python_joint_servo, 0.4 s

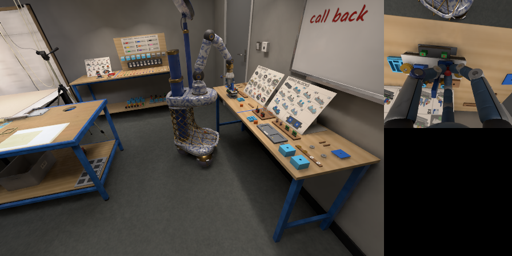R joints -11 14 22 130 -9 36 -47, 350 179 820, 2 1 -100, 5 100 1, 9, tips 0 -12 146, 10 6 146, -12 7 146. Torso joints 429. Base. Camera 366 -1544 1392, -23 82 -53, 97 21 -9
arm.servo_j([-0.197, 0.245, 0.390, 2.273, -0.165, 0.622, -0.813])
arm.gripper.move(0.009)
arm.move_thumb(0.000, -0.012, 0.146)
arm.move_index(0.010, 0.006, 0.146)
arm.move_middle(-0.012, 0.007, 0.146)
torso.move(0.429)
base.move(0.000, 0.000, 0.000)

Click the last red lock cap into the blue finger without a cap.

arm.servo_j([-0.198, 0.244, 0.392, 2.274, -0.164, 0.623, -0.812])
arm.gripper.move(0.000)
arm.move_thumb(0.000, -0.005, 0.142)
arm.move_index(0.000, 0.001, 0.141)
arm.move_middle(-0.002, 0.001, 0.141)
